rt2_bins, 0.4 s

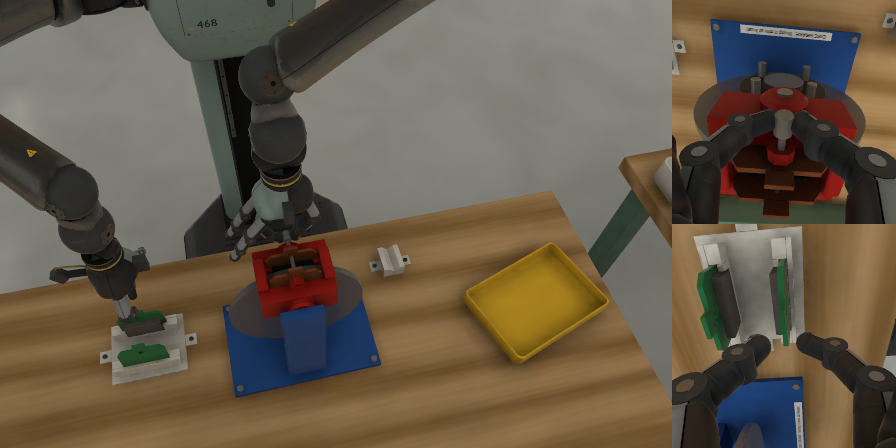R 498 -279 129, 0 1 -100, -100 0 0, 18, tips 0 -19 145, 23 99 132, 0 17 146, -23 99 132. L 513 8 273, 1 -1 -100, -1 100 -1, 7, tips 0 13 144, 23 -88 140, 0 -11 146, -23 -88 140. Base. Camera 1056 -46 1078, -55 14 -82, 23 97 1

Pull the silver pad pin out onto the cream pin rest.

0 127 128 128 128 128 128 218 128 128 128 128 128 128 128 128 128 128 128 128 96 128 128 128 128 128 255 128 128 128 128 129 128 128 128 128 128 129 128 128 128 128
